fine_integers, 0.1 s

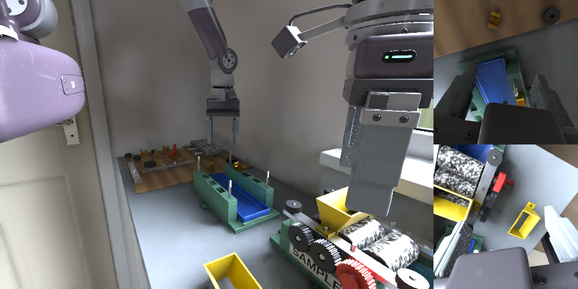R 401 -303 212, 0 0 -100, -81 -58 0, 94. L 492 144 132, -1 1 -100, 90 -44 -1, 70. Base. Camera 177 -414 304, 45 85 -28, 88 -47 0
40099,-30315,21226,-27927,14306,17,9400,49171,14435,13173,-26609,-16499,67,7025,0,0,0

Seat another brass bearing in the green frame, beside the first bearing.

40111,-30301,21225,-27930,14308,15,9400,49006,15907,11826,-26853,-16151,85,3602,8,9,0
